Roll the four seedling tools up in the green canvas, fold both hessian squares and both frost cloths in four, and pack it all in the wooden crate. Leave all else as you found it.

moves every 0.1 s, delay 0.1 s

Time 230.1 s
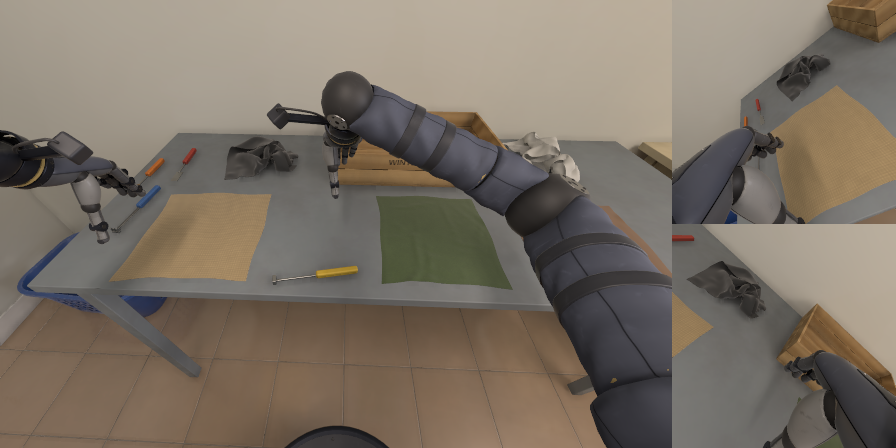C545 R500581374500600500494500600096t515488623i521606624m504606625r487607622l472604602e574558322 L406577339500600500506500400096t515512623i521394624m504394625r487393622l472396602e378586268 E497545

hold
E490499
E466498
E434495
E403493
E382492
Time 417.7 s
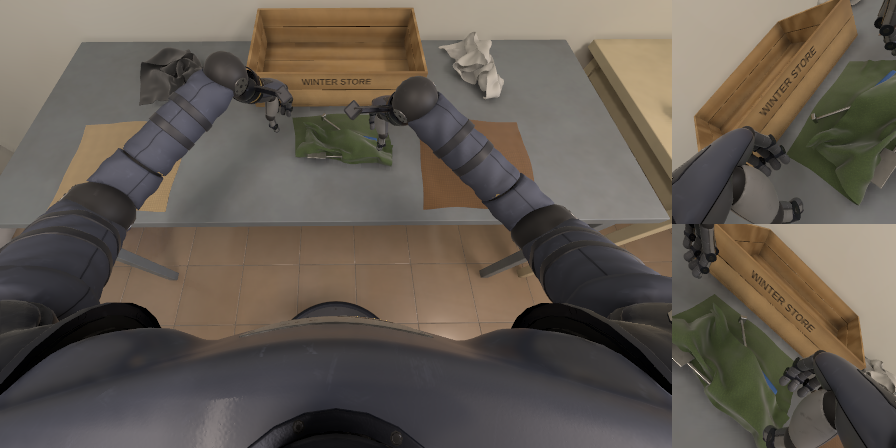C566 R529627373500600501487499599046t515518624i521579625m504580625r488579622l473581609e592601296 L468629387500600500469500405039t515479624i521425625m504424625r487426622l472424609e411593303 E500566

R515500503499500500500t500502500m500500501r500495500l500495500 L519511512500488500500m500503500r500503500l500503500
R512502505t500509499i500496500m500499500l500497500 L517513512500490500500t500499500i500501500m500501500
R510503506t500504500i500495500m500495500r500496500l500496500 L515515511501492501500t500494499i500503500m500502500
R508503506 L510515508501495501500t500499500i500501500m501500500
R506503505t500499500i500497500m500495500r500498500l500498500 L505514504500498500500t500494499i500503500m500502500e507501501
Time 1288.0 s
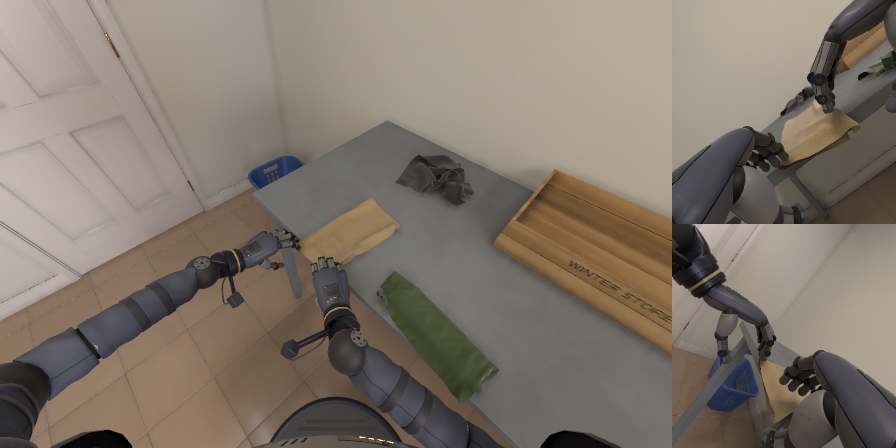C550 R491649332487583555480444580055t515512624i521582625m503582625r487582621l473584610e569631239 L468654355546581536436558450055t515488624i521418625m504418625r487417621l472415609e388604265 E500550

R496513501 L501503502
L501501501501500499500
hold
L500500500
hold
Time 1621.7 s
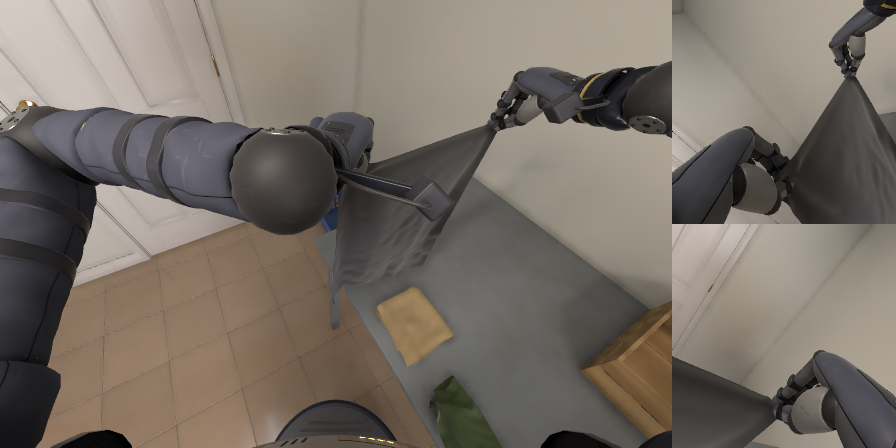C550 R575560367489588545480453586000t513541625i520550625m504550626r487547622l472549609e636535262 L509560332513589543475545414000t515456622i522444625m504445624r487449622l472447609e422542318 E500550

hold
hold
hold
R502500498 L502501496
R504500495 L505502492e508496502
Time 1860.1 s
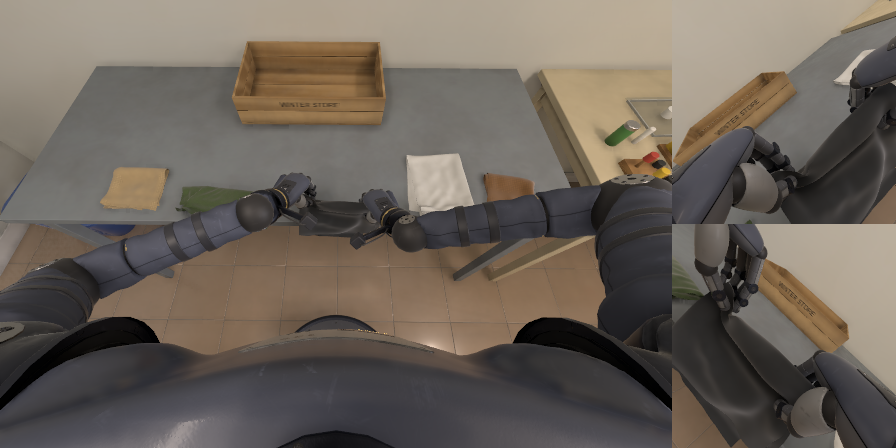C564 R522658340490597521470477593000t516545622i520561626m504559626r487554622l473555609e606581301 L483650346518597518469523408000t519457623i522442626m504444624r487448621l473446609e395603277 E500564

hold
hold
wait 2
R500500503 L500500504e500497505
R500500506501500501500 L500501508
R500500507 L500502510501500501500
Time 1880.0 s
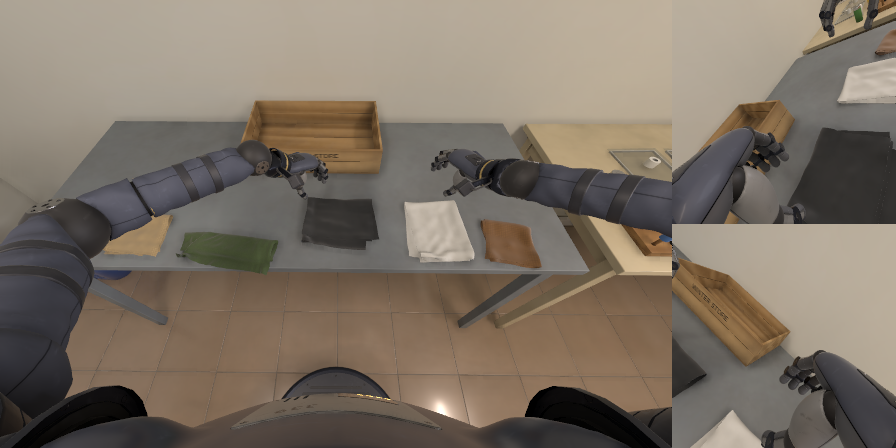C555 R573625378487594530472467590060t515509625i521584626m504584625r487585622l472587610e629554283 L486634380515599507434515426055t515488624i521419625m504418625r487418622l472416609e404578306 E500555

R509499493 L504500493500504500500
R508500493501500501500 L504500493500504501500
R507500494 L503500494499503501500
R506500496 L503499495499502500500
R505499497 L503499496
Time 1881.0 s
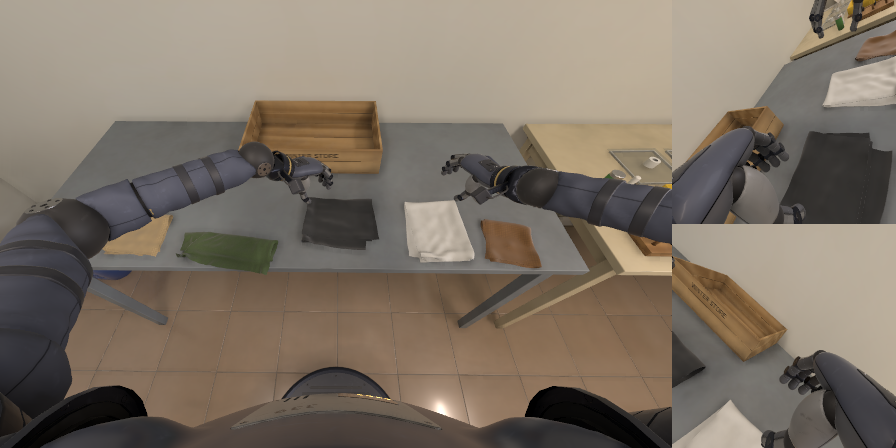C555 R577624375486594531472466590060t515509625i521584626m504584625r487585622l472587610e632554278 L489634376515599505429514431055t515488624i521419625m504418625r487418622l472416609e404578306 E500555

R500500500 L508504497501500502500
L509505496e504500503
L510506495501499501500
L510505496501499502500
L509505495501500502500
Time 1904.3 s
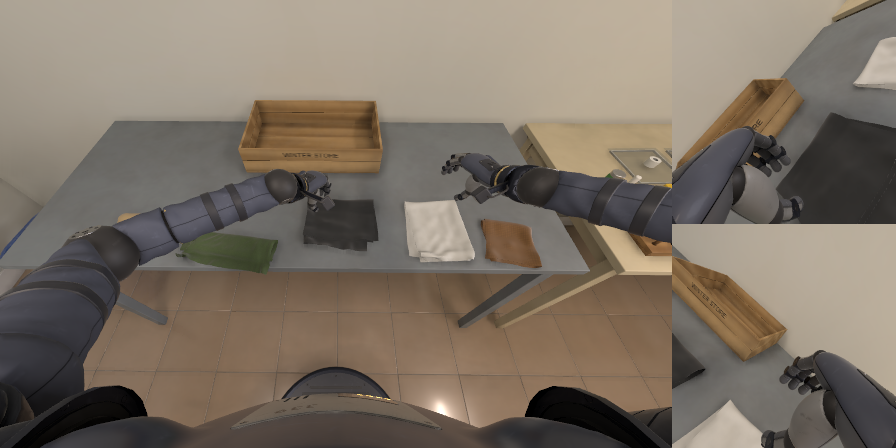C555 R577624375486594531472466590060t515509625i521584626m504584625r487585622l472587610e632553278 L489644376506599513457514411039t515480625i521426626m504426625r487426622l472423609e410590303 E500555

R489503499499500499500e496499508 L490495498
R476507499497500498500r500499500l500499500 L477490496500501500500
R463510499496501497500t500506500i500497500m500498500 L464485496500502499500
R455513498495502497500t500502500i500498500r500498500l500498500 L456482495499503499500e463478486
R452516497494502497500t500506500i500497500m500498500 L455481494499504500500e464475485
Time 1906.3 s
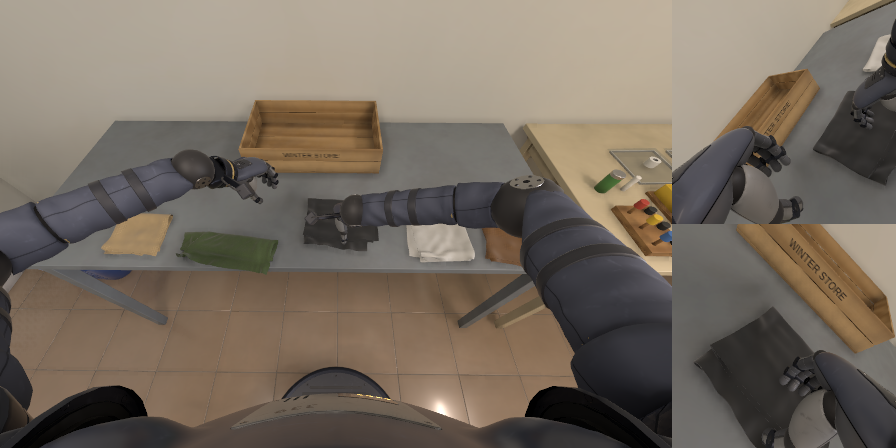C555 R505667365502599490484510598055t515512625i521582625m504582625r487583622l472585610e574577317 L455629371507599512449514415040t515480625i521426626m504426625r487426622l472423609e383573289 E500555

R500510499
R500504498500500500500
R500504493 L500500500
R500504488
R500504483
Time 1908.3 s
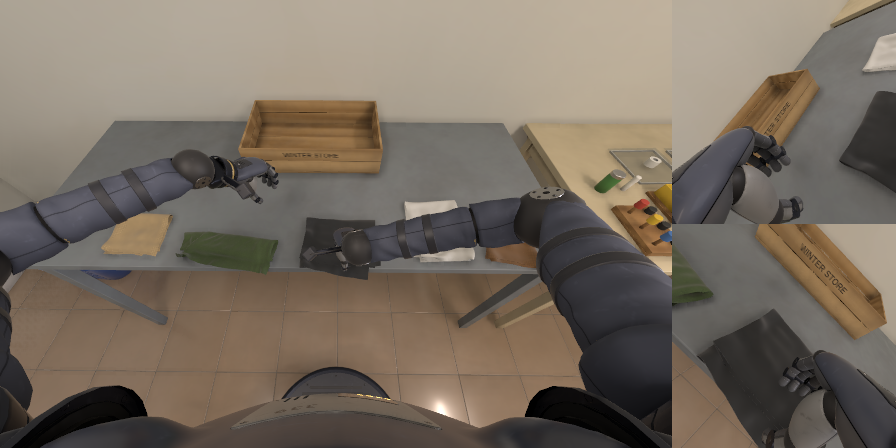C555 R506663341500600496482504598054t515512625i521581625m504582626r487583622l472585610e584579313 L455629371507599512449514415040t515480625i521426626m504426625r487426622l472423609e383573289 E500555

R510490481514494504500i500501500
R511492479515494504500e522507487
R511493478516494504500e519508487
R510494479516494505500
R509496481515494504500
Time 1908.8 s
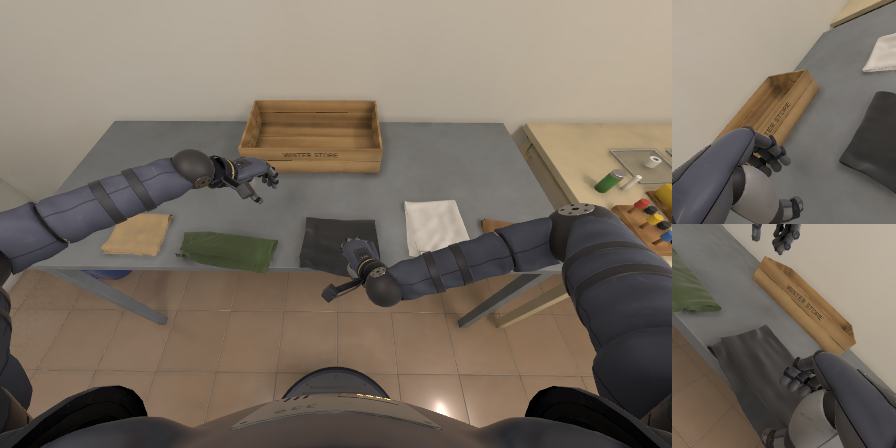C555 R511658331491597524471474592055t515512625i521582625m504582625r487583622l472585610e596583306 L455629371507599512449514415040t515480625i521426626m504426625r487426622l472423609e382573289 E500555

R509497483513495503500
R507498486510496503500
R504499490507497502500
R502499495504498501500
R501500498
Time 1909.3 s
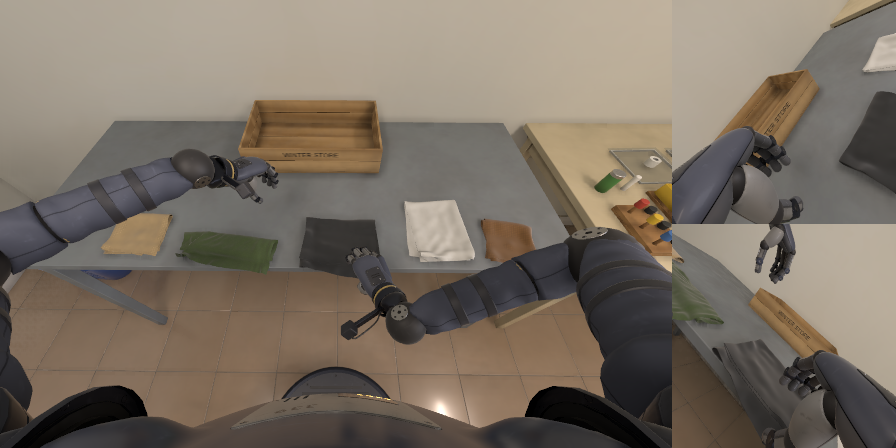C555 R514656325485591539467458584055t515512625i521582625m504582625r487583622l472585610e601587300 L455629371507599512449514415040t515480625i521426626m504426625r487426622l472423609e382573289 E500555

hold
hold
R502501497501501501500 L512501499499503501500t500501500i500499500m500499500r500499500l500499500
R503501493503502501500r500499500l500499500e499505497 L525502498499507502500t500503500i500498500m500498500r500497500l500498500
R505503491505503502500t500505500i500497500m500499500e498509495 L537504497499511503500m500498500
R506504489506504502500t500501500i500499500r500498500 L545505497499514503500t500503500i500498500m500497500r500497500l500497500
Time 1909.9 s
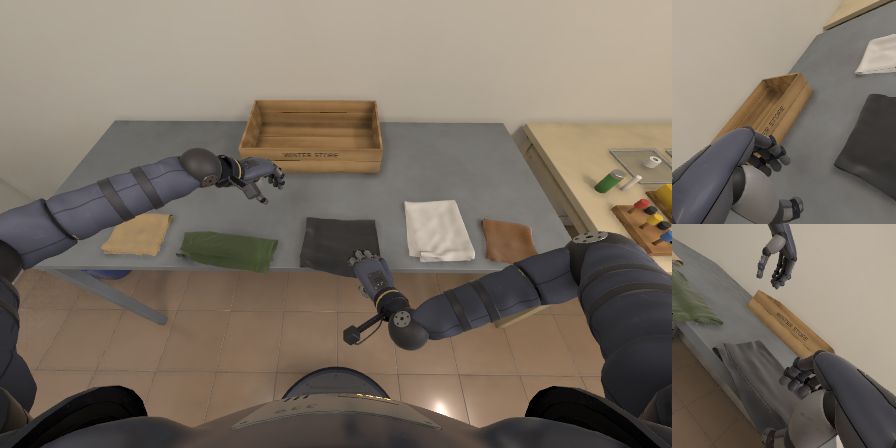C555 R515657324484589543469455584055t515512625i521582625m504582625r487582622l472584610e601589299 L462630371506599510443512419043t515482625i521424626m504424625r487424622l472422609e388574294 E500555

R506505489507505502500t500506499i500496500m500498500 L548507496499515504500i500498500
R505505490507505502500t500501500i500499500m500500501l500499500 L548509495498515504500t500502500i500498500m500498500r500498500l500498500
R504506491507504502500t500499500m500499500 L547511495498515504500
R504507493508504502500t500498500r500499500l500499500e498516486 L544512494498515504500t500502500i500499500m500499500l500499500
R504508495508504502500 L541513492499515504500i500499500
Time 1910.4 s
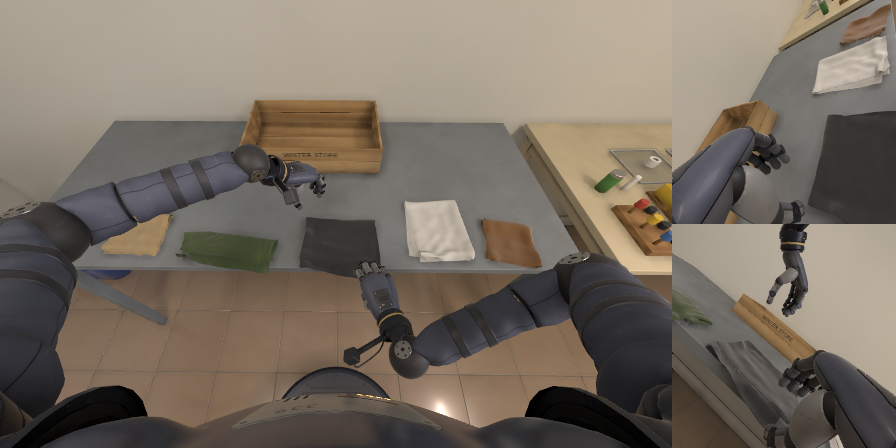C555 R518659319485583554477444580049t515515625i521579625m504581626r487581622l472583610e600596294 L486634369502600506423505436048t515484625i521422626m504422625r487421622l472419609e401577305 E500555

R503508496508503502500t500501500i500499500r500499500l500499499 L538514492499514504500
R502509499508503502500m500499500 L536515492499514504500
R502510500508503502500m500500501r500499500l500499500e494515488 L533516492499514505500e533502513
R502510502508503502500m500499500 L531519491498514505500e533503510
R502511503508503501500r500498500l500499500 L530521491498514505500e534506507
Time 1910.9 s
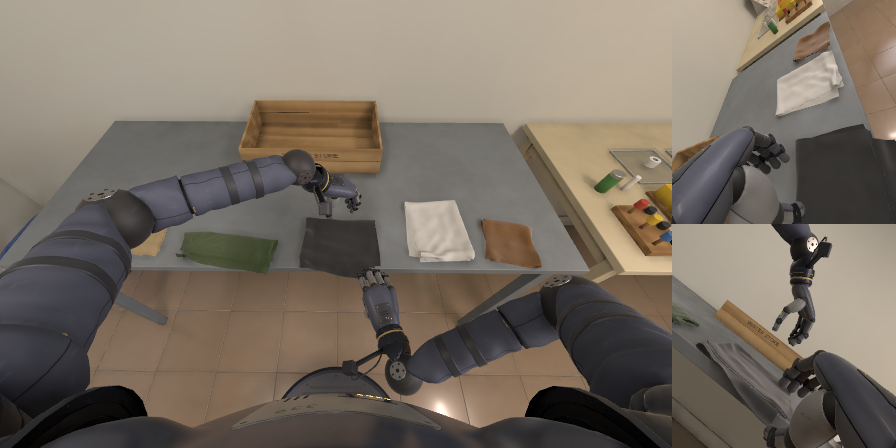C555 R520664318486572568485430570048t515515624i521578626m504580626r487579622l472581609e596606286 L508644364493600504407495463050t515486625i521421626m504421625r487421622l472419609e424580314 E500555

R500512505507503501500m500498500e491514489 L528524489499514505500e534509504
R500512506507503501500t500501500i500499500m500499500l500499500e492515484 L525525490499513504500e534509502
R500512507507503501500t500506500i500496500m500499500 L522524490499512504500e532509500
R500512507507503501500t500501500i500499500m500499500 L518522490499510504500
R500509506505502501500 L512518492500508503500
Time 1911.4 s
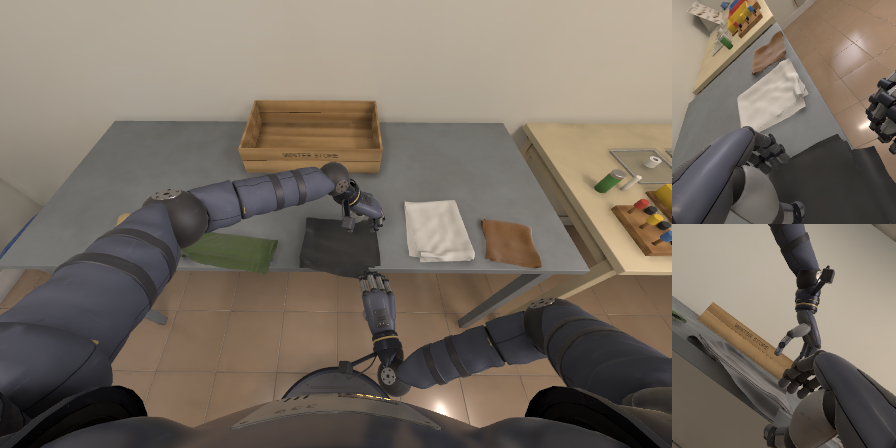C555 R520670322488562577490422561045t515517624i521577626m504578625r487578622l473580609e592612281 L521656359486599503402487485050t515486625i521421626m504421625r487421622l472419609e439583315 E500555

R499506505503501501500 L507512496500506502500
L503507498
hold
R500500500
L500499500
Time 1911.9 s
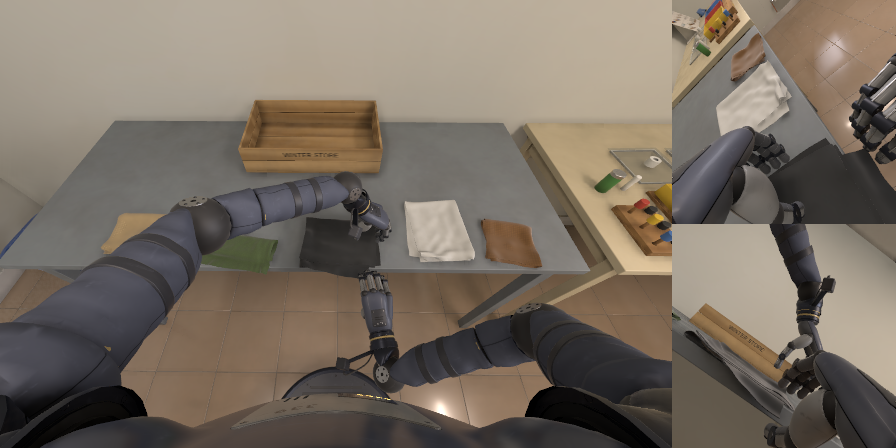C555 R520672324489558581493418557045t515517624i521577626m504577625r487578622l473580609e588614280 L525661356483598504402483494050t515486625i521421626m504421625r487421622l472419609e446586314 E500555

hold
hold
R499501504 L500503498
R499502510t500499500i500501500m500501500r500501500l500501500 L500506495
R499503515 L500509492
R499504517t500499500i500501500 L500511492
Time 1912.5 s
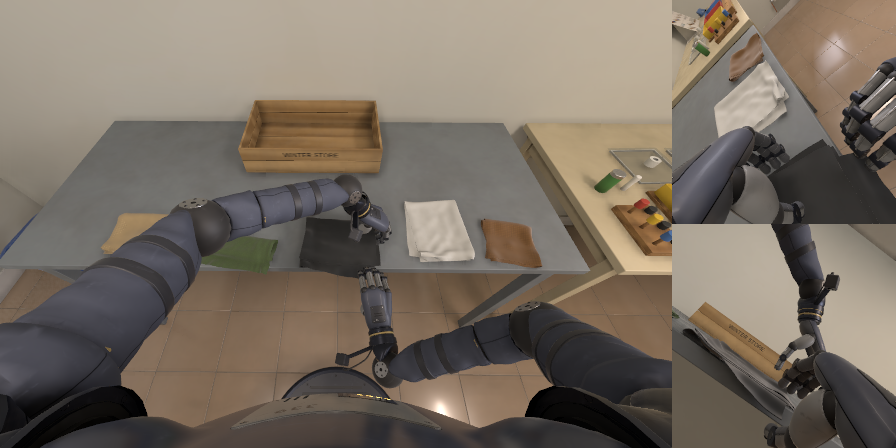C555 R520673328489558581492418557046t515516624i521577626m504578625r487578622l472580609e588614281 L525664355483598504402483494050t515486625i521421626m504421625r487421622l472419609e445587314 E500555

R499502517t500499500 L501511494
R499500515 L501510496
R500499514 L500509498
R500498512t500501500i500499500r500498500l500498500 L500508500
R500495507t501507499i500496499m500498499 L500505500
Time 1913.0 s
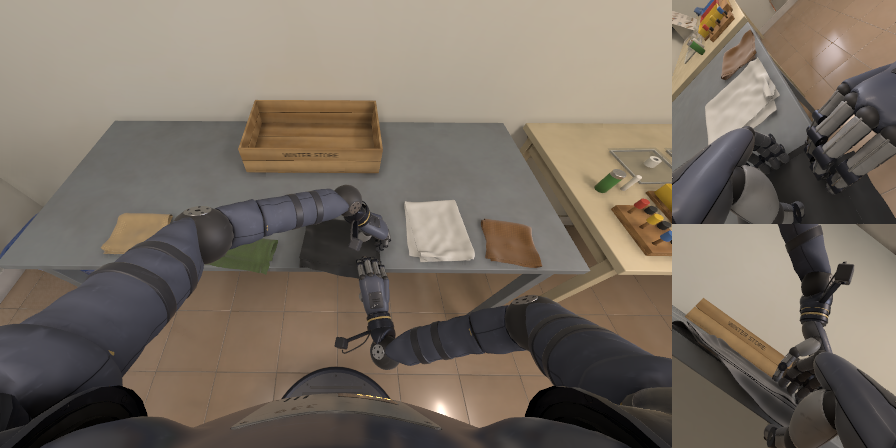C555 R519674336489558581492418557047t515516624i521578626m504578625r487579622l472580609e586613283 L525669353483598504402483494050t515486625i521421626m504421625r487421622l472419609e446590312 E500555

R500492502t500504500i500496500m500496500r500497500l500497500e502495505
R500492498t500503500i500498500m500498500r500494500l500494500 Lm500499500
R501494497t500508499i500496500m500497500r500494500l500494500 L500501500500500501500i500499500
R501496496t500501500i500499500r500495500
R501497496t500504500i500497500r500496500l500497500
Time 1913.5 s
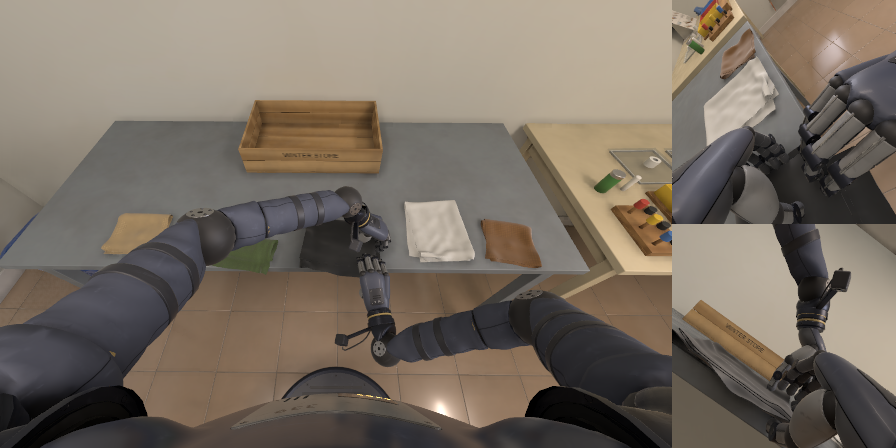C555 R520670336489558581492418557033t515524624i521572625m504574625r487571622l472573609e588611285 L525670353483598504402483494050t515486625i521421625m504421625r487421622l472419609e447590312 E500555

R500498496t500500501i500497500m500497500l500497500
R500500496t500503500i500495500m500496500r500495500l500495500 Li500498500
R500502497t500504500i500496500m500496500
R500502498t500504500i500496500m500492500r500494500l500495500
R500502499t500504500i500496500m500496500l500496500
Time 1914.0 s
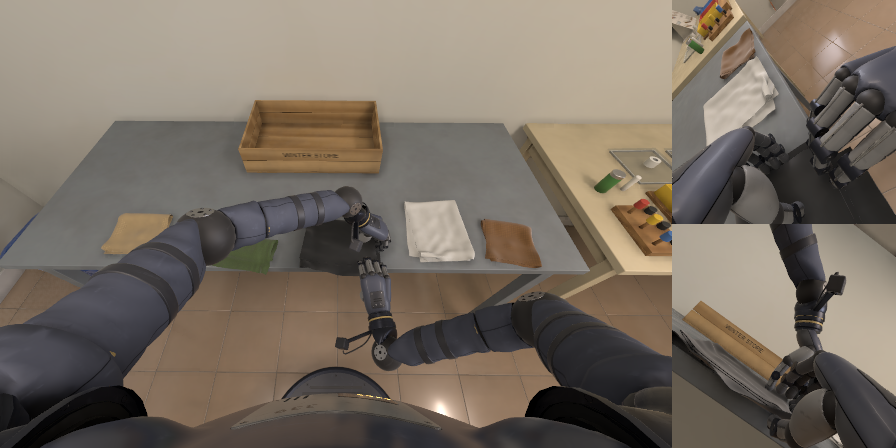C555 R520670334489558581492418557026t515527624i521567625m504569625r487565622l472567609e589612284 L525670353483598504402483494050t515486625i521421625m504421625r487421622l472419609e447590312 E500555

R500502498t500504500i500496500m500495500r500494500l500495500 Lm500499500
R500502498t500504500i500495500m500496500l500496500
R500502498t500504500i500495500m500496500r500495500l500495500 Li500498500
R500502498t500504500i500495500m500495500
R500502499t499504500i500495500m500495500r500494500l500494500
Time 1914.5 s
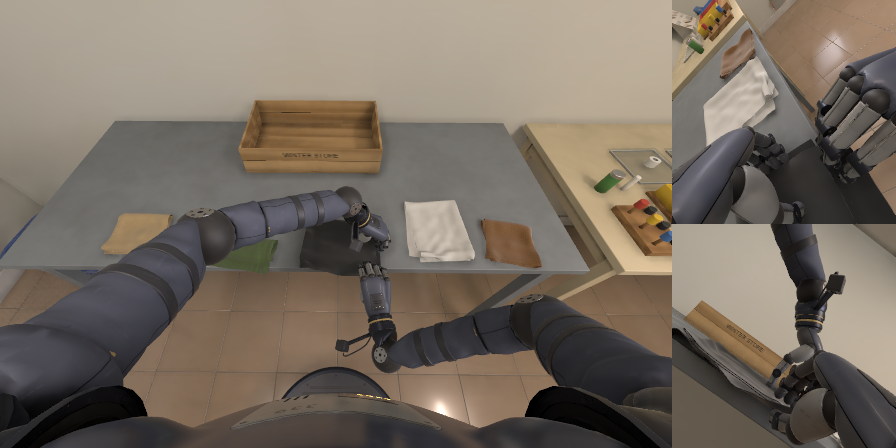C555 R520671333489558581492418557012t516533624i521560625m504561625r487557622l472560609e588612284 L525670353483598504402483494050t515486625i521421625m504420625r487421622l472419609e447590312 E500555

R500502499t499504500i500495500m500495500r500494500l500494500
Rt500504500i500495500m500495500r500494499l501494500
Rt500505500i500495500m500495500r500494499l501494500
Rt500505500i500494500m500495500 Li500498500
Rt500505500i500494499m500495500 Lm500501500
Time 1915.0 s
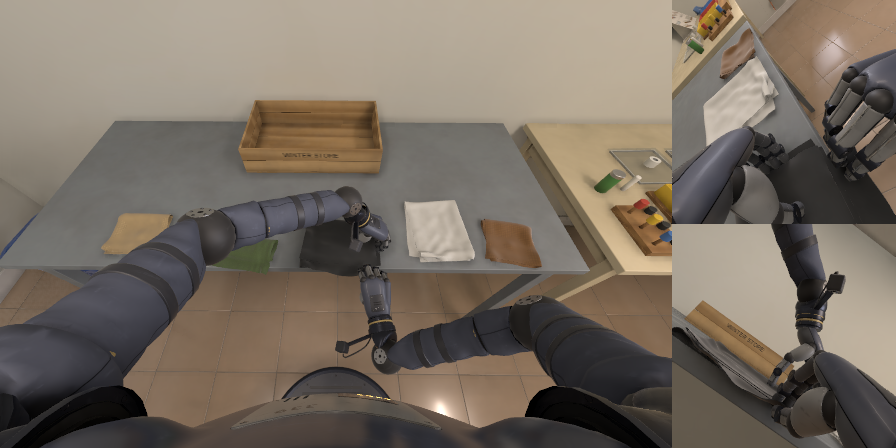C555 R520672332489558581492418557000t515538625i521553626m504553626r487547621l472550610e588613283 L525670353483598504402483494050t515486625i521421625m504420625r487421622l472419609e447590312 E500555

Rt500507499i500494498m500494499
Rt500508498m500497499
Rt501516495i499491497m500495497
Rt502523491i498488495m501493496
Rt502524490i498486494
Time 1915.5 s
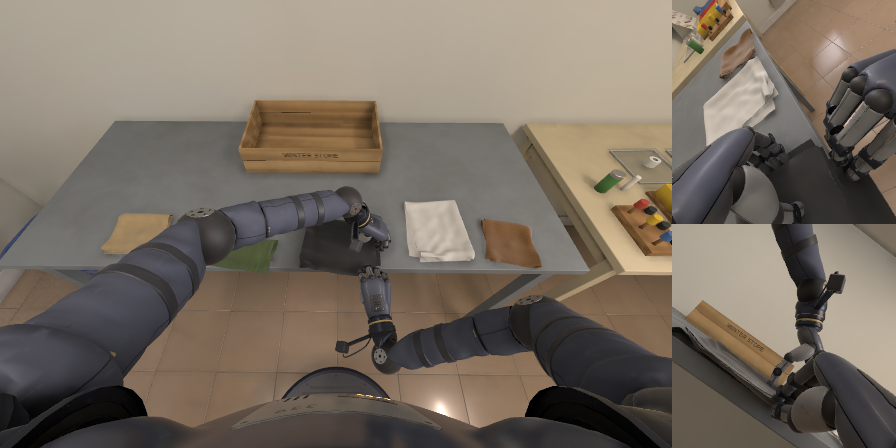C555 R520672332489558581492418557000t515540625i521551626m504551626r487547621l473549609e588613283 L525670353483598504402483494050t515486625i521421625m504421625r487421622l472419609e447590312 E500555

hold
Li500498501
hold
R500499500
R501498500
R501496501
R501495502 Li501497500
R502496502
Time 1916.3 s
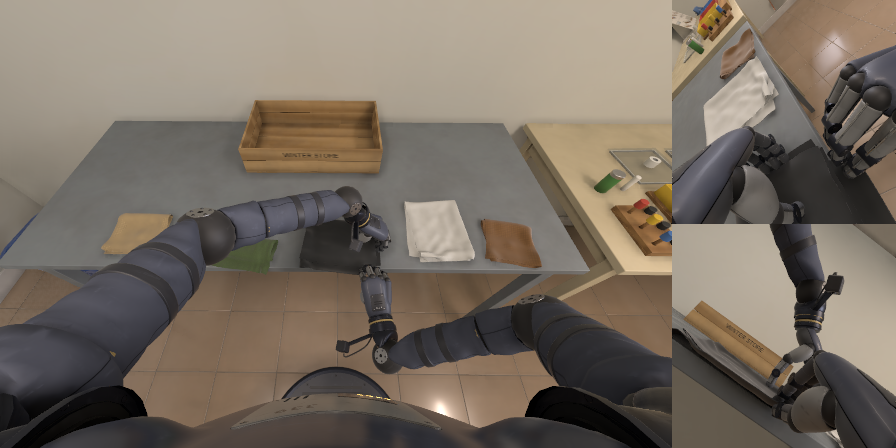C555 R520670333489558581492418557000t515540625i520552626m504551626r487547621l473549609e589612284 L525669353483598504402483494050t515486625i521421626m504421625r487421622l472419609e447590312 E500555

R503497503
R504498504500499500500 Li500497500
R504499504
R504500503500499500500
R504499503500498500500
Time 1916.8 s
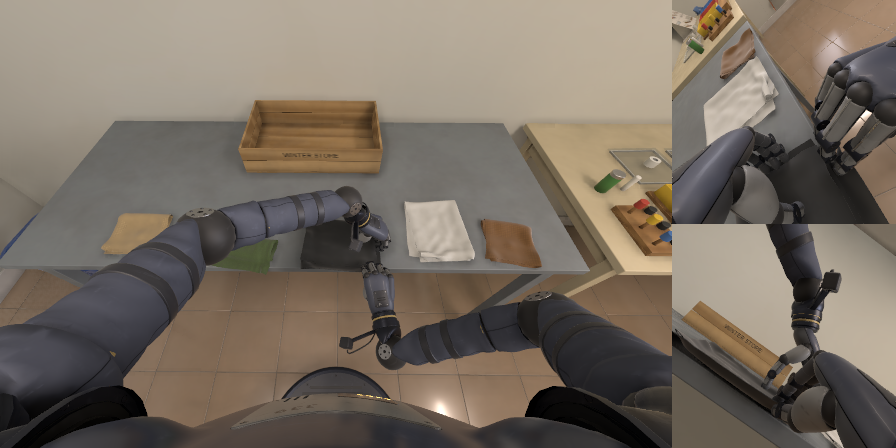C555 R522669334488558581492418557000t515540625i520552626m504551626r487547621l473549609e591611284 L525670353483598504402483494050t515486625i521421626m504421625r487421622l472419609e447590312 E500555

R504499504
R504500504500499500500
R504500504500498500500
R504500504
R504500504500498500500
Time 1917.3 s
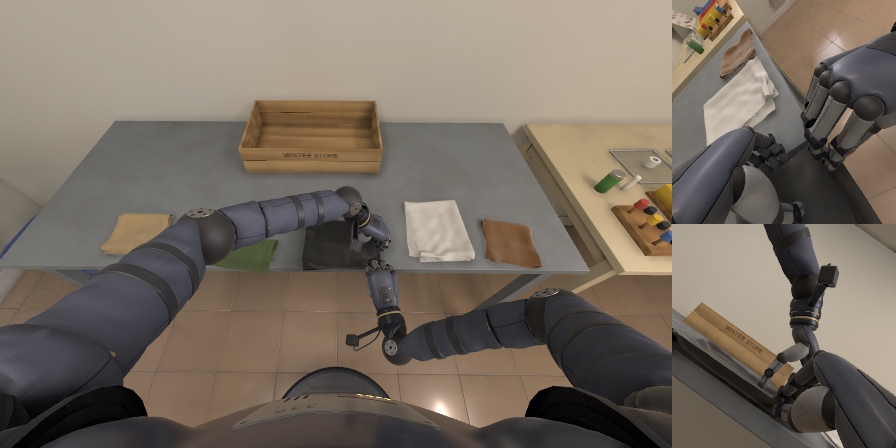C555 R524669337485558580490418557000t515540625i520552626m504551626r487547621l473549609e594609285 L525670353483598504402483494050t515486625i521420625m504421625r487421622l472419609e447590312 E500555

R503500504500498500500e502495505 Li500498500
R503500503500498500500
R503500503
R503500503500499500500
R502500502
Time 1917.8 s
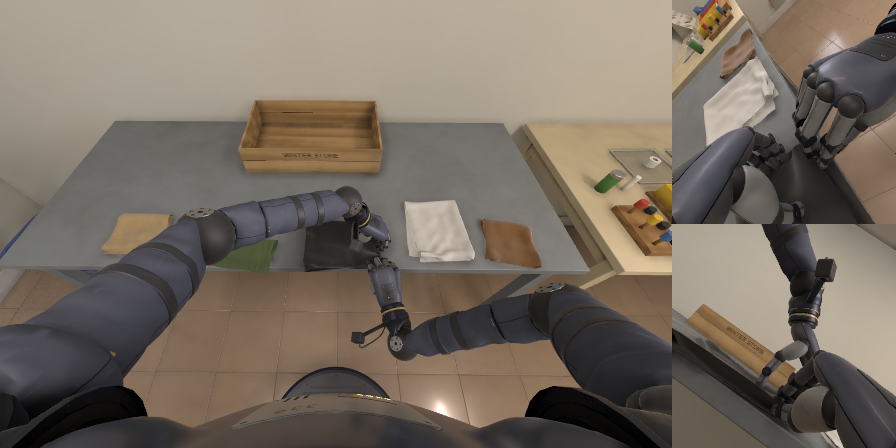C555 R526669338483558580488418556000t515540625i520552626m504551626r487547621l473549609e595607287 L525670353483598504402483494050t515486625i521420625m504421625r487421622l472419609e447590312 E500555

R502500501
hold
hold
hold
L500497500
L500493501
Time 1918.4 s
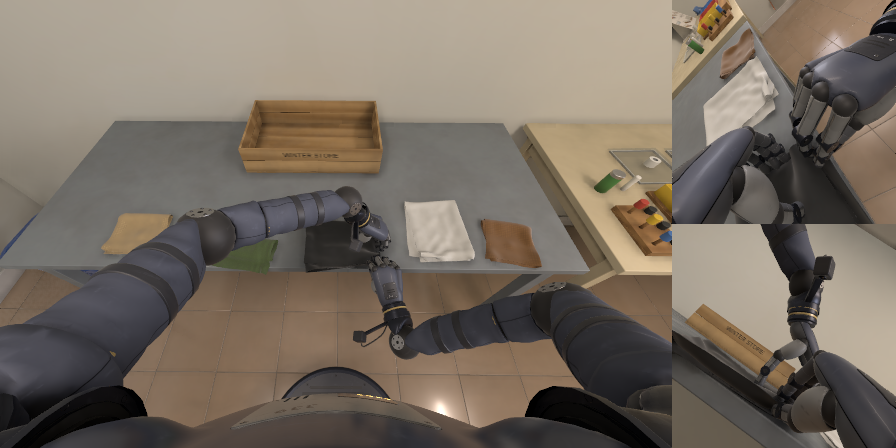C555 R526669339483558580488418556000t515540625i520552626m504551626r487547621l473549609e595606287 L525669353482598504402483494051t515486625i521419625m504421625r487421622l472419609e447590312 E500555

L500489502i500501500
L500486502
L499485502
Ri500486495 L498486503i500501500
R499499501t502516493i500491496m500497497r500503501l499502500 L496488503500498499500
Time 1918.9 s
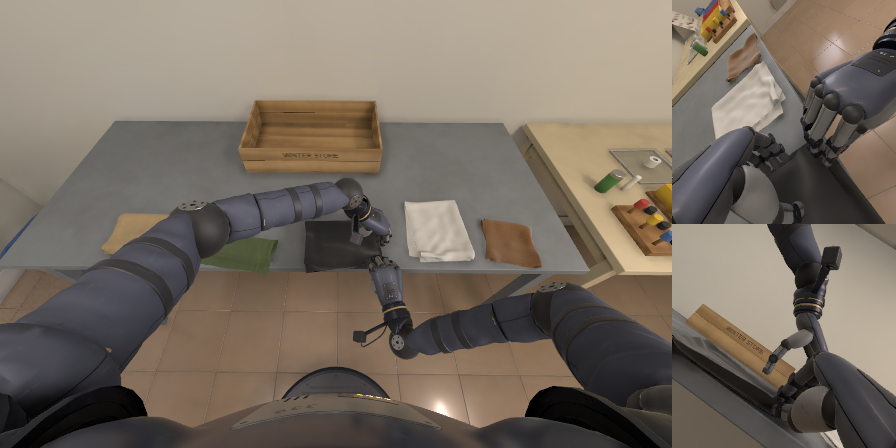C555 R526669338483558580488418556000t515540625i520552626m504551626r487547621l473549609e595606287 L525663354482598504402483494050t515486625i521420625m504421625r487421622l472419609e445588314 E500555

R499498502t501507497i500497498m500500498r500506501l499505500 L492490503500496497500
R499497502t500494499i500509499m500509499r499514501l500513500 L490492503500495497500
R499497502t500498500i501504500m500504501r500506500l501506500 L489492503500495497500e484495502
R500497502t500489500i501511500m500512501r501508499l501511500 L490492503501495497500
R500498502t500494500i500505500m500505500l500504500 L490492503501495498500
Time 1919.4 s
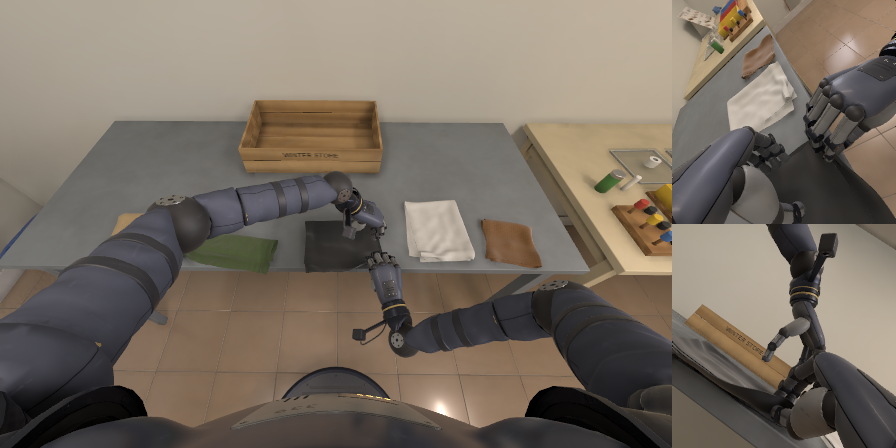C555 R526668339483558580488418556005t515537624i521557625m504557625r487557622l473559609e596606287 L520657356487599504402487486050t515486625i521421625m504421625r487421622l472419609e438585314 E500555

R500498502t500491500i500508500m500509500r500510500l500508500 L491492503500496498500
R499497502t500497500i500503500m500502500r500505500l500503500 L490492503500496497500
R500497502t500493500i500507500m500507500r500508500l500508500 L489492503500495497500
R500498501t500497500i500503500m500503500r500503500l500504500 L489492503500494497500
R499498497t500494500i500506500m500506500r500506500l500506500 L483491507500492496500
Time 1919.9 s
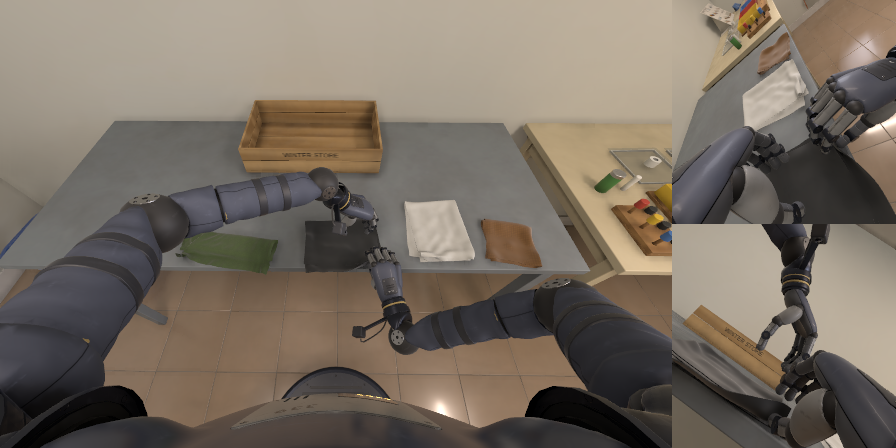C555 R526666341483558580488418556026t515526624i521568625m504568625r488568621l472570610e596605288 L515653357491600503403492477050t515486625i521421625m504421625r487421622l472419609e429584314 E500555

R499498492i500503500m500503500r500503500 L477489510500489495500
R499499489t500494500i500505500m500505500r500505500l500505500 L474489511500487495500
R500500489t500496500m500503500r500503500 L472489511501486495500
R500500489t500496500i500504500m500504500r500504500l500504500 L473488511501486494500
R499499488t500497500i500503500m500503500r500503500l500503500 L474489510500487494500e475495490
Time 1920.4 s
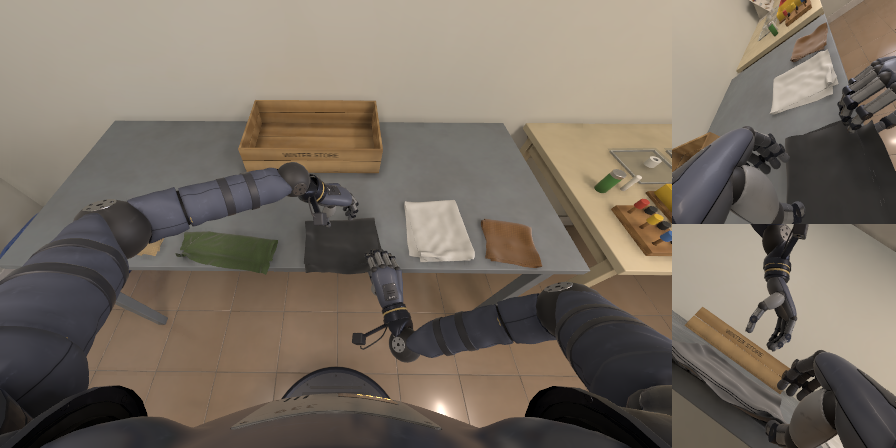C555 R525666336483558580488418556039t515520624i521574625m504574625r487575621l472576610e597606286 L502647363500600503411502455050t515486625i521421625m504421625r487421622l472419609e416583310 E500555

R498498484499499499500t500496500i500504500m500504500r500504500l500504500 L476490508500488495500
R496497479497498499500e504498499 L478492505501489497500
R495496477496498499500t501496500i500504500m500504500r500504500l500504500 L481494502501491498500
R494495478496498499500t501496500 L485495501501493498500
R495496482496498500500i500503500m500503500r500503500l500503499 L489496500501495499500
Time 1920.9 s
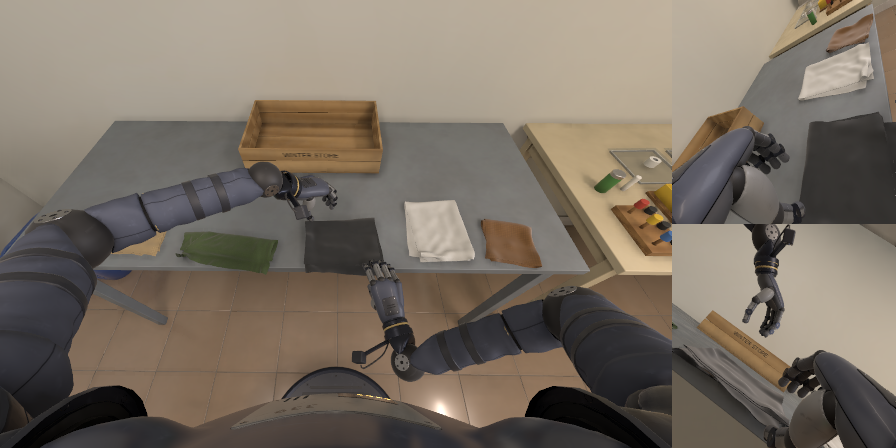C555 R523664324482562576485422560051t515514624i521580625m504580625r487581621l472583610e599606284 L489642366508600506423510437050t515486625i521421625m504421625r487421622l472419609e402582303 E500555

R497498487497499500500t500498500 L492498499501497499500
R499500493l500501500 L496499500
R499500498 L499500501500499500500
hold
hold
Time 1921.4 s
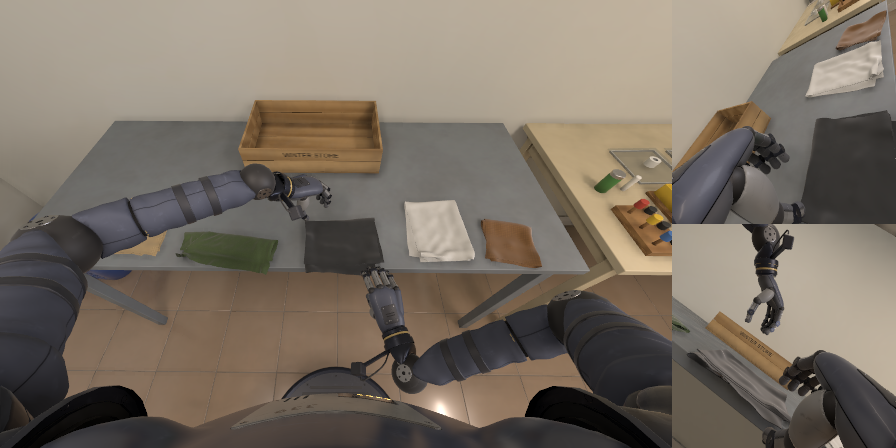C555 R522664321481564574484423562054t515512624i521582625m504582625r487582621l472585609e600606283 L487641366508599507425511434050t515486625i521421625m504421625r487421622l472419609e400582302 E500555

R506500496499499500500 L507506496498497501500m500499500r500499500l500499500
R512500491499498499500 L514512492496492503500t500501499i500499500m500498500r500498500l500498500
R519500486499497499500e515491496 L521518489495488504500
R523500483498497500500 L526523487494485505500t500502500i500498500r500498500
R524500482498497500500e523490484 L527526487494484506500i500499500m500499500
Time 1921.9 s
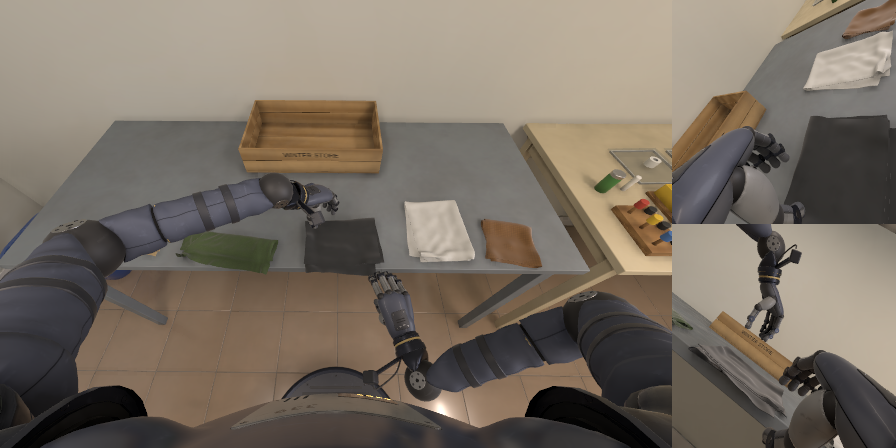C555 R530664315479566572481425563054t515512624i521582625m504582625r487582621l472584609e607602281 L495649361502600500438501422053t515487624i521419625m504419625r487419622l472417609e410589303 E500555

R523500483498497500500e524490481 L526527487494485505500i500499500l500499500
R520500485498497499500e519490486 L522528488495487504500
R516500488499497499500e515492487 L517529491496490504500
R509500493e510496488 L510526495498494502500
R503500498e505499492 L504523497499497501500
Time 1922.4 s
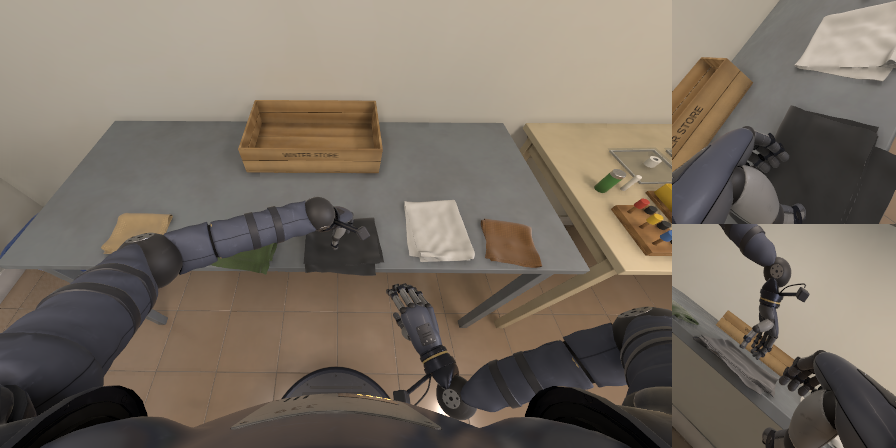C555 R539664308476568569477427564054t515512624i521582625m504582625r487582621l472584609e616598272 L506664356496599491456490411054t515488625i521419625m504419625r487418622l472416609e425598304 E500555

L500518499
L499512500
R500500500 L500506497
L500504493
L499504486
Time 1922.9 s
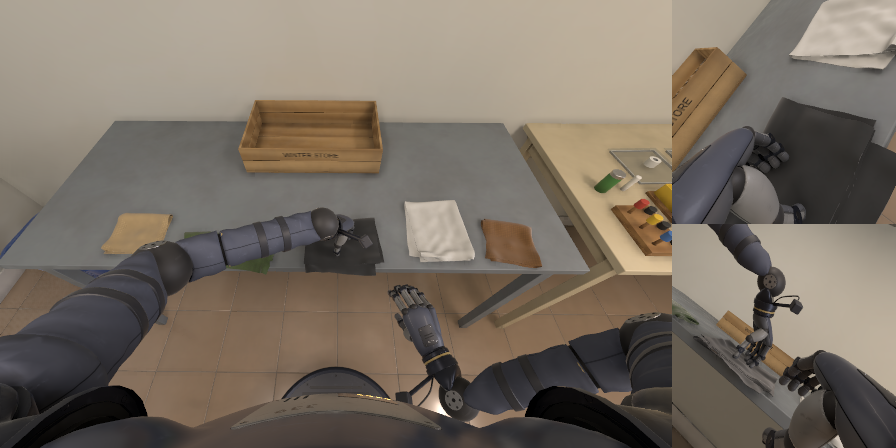C555 R539664307476568569477427564054t515512624i521582625m504582625r487582621l472584609e617598272 L506670355496599491457490410055t515488625i521418625m504419625r487418622l472416609e427601302 E500555

L499503479
L499503477m500500501
L498503480e493502495
L499501486
L499497493
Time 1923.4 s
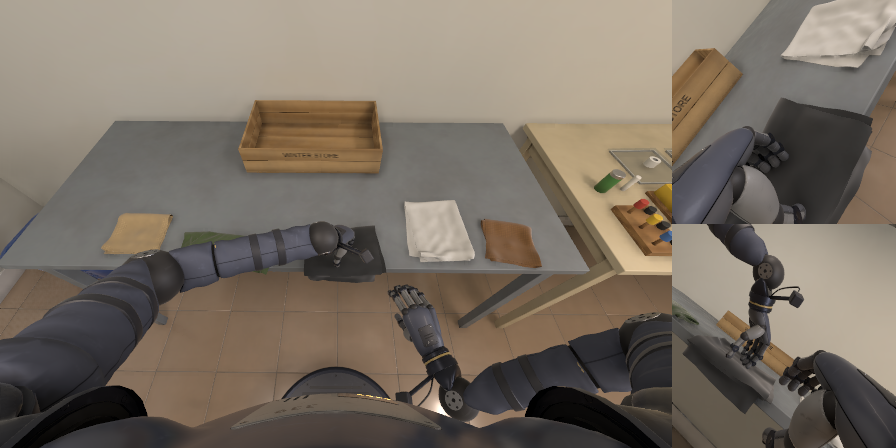C555 R539664308476568569477427564054t515512624i521582625m504582625r487582621l472584609e617598272 L506670346496600491457490410055t515488625i521418625m504418626r487418622l472416609e423603299 E500555

L498491497m501500500
L496484498501500499500
L489480494506500497500
L481480489510499495500
L475482486513498494500m499500500
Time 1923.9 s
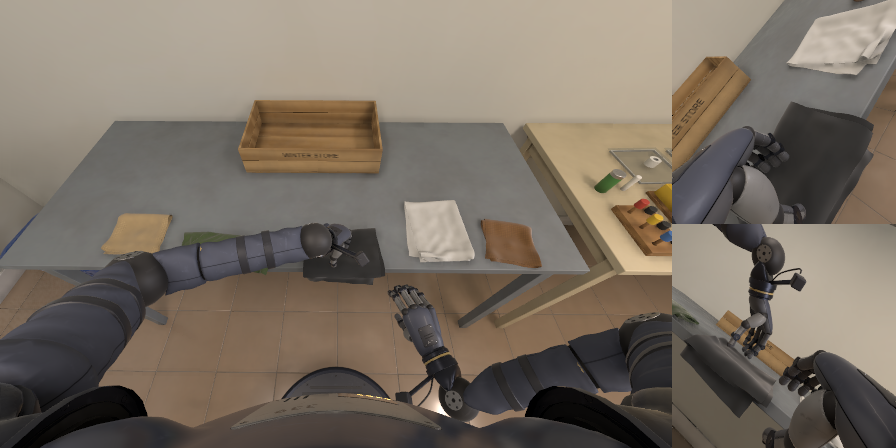C555 R539664307476568569477427564054t515512624i521582625m504582625r487582621l472584609e616598271 L501661343500600499458499409055t515488625i521418625m505418626r487418622l472416609e414602295 E500555

L473484485516498493500
L474487484517498493500e463502468
L476490482516498493500
R500500500 L479494481516499492500
R498500501 L481499480517499492500
